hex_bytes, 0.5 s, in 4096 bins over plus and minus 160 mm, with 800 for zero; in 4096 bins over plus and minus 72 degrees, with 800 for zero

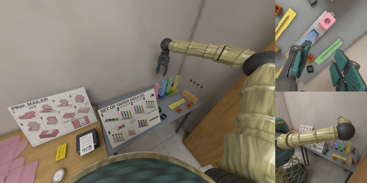R 211 425 723, 0 100 1, -82 0 57, 51. Base. Camera 721, 0 67 74, 100 0 0

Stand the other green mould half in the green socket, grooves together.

7E3A3087B808801BF18AB800800800
